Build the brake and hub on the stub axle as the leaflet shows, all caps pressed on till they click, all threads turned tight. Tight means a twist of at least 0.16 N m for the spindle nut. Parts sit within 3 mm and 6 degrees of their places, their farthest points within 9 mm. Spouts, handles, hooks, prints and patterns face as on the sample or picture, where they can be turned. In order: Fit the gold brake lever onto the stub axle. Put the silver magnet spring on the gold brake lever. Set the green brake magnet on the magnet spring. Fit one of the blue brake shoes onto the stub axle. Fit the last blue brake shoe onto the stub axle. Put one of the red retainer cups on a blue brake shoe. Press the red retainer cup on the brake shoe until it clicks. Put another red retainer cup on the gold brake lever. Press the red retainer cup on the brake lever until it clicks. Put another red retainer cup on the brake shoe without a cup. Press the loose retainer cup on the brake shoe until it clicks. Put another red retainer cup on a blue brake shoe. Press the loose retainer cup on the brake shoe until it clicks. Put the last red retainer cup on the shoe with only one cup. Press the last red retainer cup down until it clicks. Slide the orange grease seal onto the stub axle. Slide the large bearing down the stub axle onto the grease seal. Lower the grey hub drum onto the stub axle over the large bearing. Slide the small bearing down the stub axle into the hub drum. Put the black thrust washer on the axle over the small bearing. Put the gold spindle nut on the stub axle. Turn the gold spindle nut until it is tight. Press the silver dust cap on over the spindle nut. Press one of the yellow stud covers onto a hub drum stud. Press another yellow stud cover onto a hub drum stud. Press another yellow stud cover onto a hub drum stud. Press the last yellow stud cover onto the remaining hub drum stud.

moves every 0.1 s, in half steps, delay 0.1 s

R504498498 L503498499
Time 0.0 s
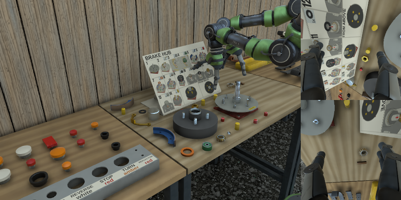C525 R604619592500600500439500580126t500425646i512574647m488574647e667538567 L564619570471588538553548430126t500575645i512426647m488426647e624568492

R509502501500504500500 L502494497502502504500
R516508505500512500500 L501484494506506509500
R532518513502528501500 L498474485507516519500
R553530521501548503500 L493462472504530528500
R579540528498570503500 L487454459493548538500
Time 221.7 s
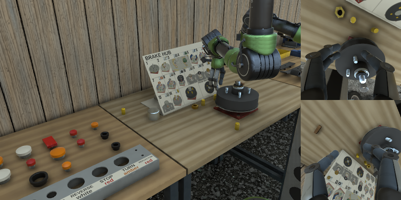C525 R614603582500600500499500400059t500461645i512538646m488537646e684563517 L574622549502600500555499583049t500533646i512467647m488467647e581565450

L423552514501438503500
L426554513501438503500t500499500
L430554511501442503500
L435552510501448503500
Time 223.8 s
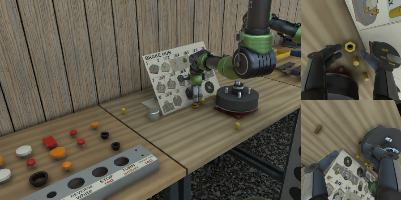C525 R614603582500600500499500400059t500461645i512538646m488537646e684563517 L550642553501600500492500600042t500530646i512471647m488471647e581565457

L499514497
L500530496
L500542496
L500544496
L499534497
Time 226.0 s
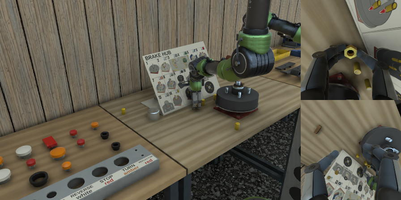C525 R614603582500600500499500400059t500461645i512538646m488537646e684563517 L550650553500600500492500600024t500521645i512480647m488479647e580566459

L504484498
L507466497500502500500
L519434495500510500500t500493498i500504499m500507498
L536408491500518500500t500494498i500503499
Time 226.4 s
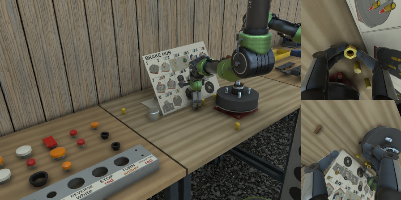C525 R614603582500600500499500400059t500461645i512538646m488537646e684563517 L550647553501600500492500600023t500520645i512481646m488479647e580566457

L558394489500528500500
L577390486500536500500
L590394483500544500500t500493498i500504499
L599400481498548499500t500492497i500505498m500508497
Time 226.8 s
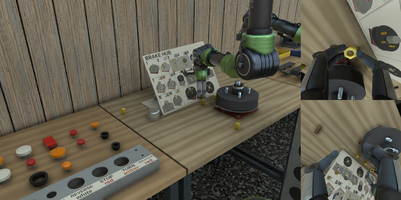C525 R614603582500600500499500400059t500461645i512538646m488537646e684563517 L557634552500600500504500600023t500520645i512481646m488479647e582565452

L606406481498552499500m500509497
L610412481498554499500
L616418480498556499500
L619426479498558499500
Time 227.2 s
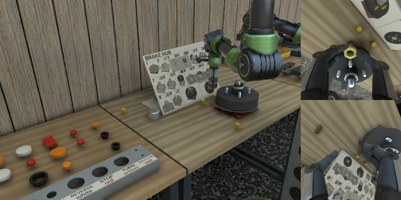C525 R614603582500600500499500400059t500461645i512538646m488537646e684563517 L575617549500600499534501594023t500520645i512481646m488479647e580564447

L620444477498558499500
L614464479498556499500
L588492483498542499500
L558512489499528497500
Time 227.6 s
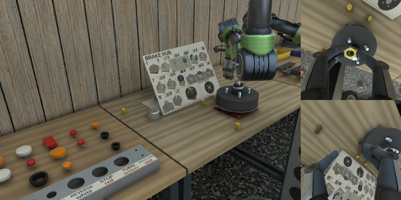C525 R614603582500600500499500400059t500461645i512538646m488537646e684563517 L593609546499600499561501580023t500520645i512481646m488479647e577564447

L531518496499514497500
Lt500495499i500503500m500507498
L506506499
hold
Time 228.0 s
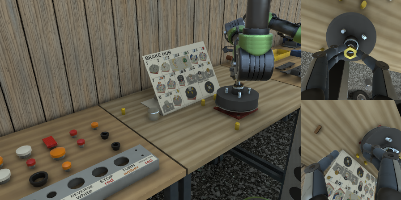C525 R614603582500600500499500400059t500461645i512538646m488537646e684563517 L598611545500600499567501574023t500521645i512481646m488479647e577565448

Li500503499
hold
hold
L501506498
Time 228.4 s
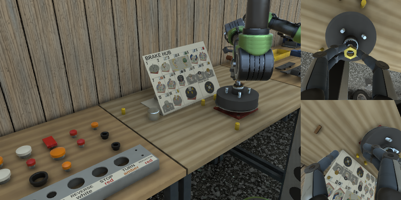C525 R614603582500600500499500400059t500461645i512538646m488537646e684563517 L598611545500600499567501574024t500521645i512481647m488479647e577565448

L501512498501500503500
L502516497502500504500
L502518497
L500520496
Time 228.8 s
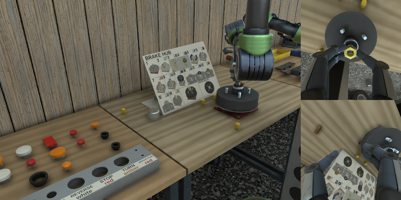C525 R614603582500600500499500400059t500461645i512538646m488537646e684563517 L598613545499600499567501574024t500521645i512481647m488479647e576564447

L499522497
hold
hold
L502504497
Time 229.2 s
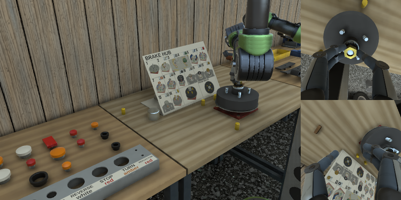C525 R614603582500600500499500400059t500461645i512538646m488537646e684563517 L598616545498600500567501574023t500521645i512481646m488479647e576564447

Lt500493498i500504499m500507498
Lt500492498m500508498
Li500505498
Lt500494498i500504499m500506498
Lt500498500i500501500m500502500
Lt500501500i500499500m500499500
Lt500503500i500498500m500498500
Lt500504500i500497500m500497500
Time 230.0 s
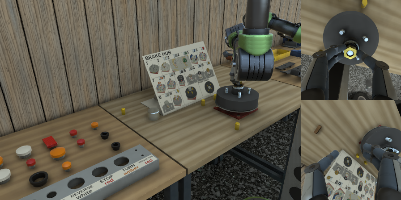C525 R614603582500600500499500400059t500461645i512538646m488537646e684563517 L598616545498600500567501574025t500521646i512480647m488478647e576564447

Lt500504500i500496500m500496500
Lt500511500i500486500m500489500
Lt500510500
Li500491500
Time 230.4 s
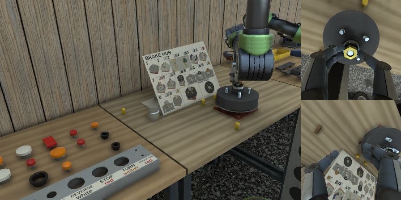C525 R614603582500600500499500400059t500461645i512538646m488537646e684563517 L598616545498600499567502574042t500530646i512471647m488471647e576564447

Li500497500
hold
Lt500501500
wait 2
L496498495
L492498490501500498500
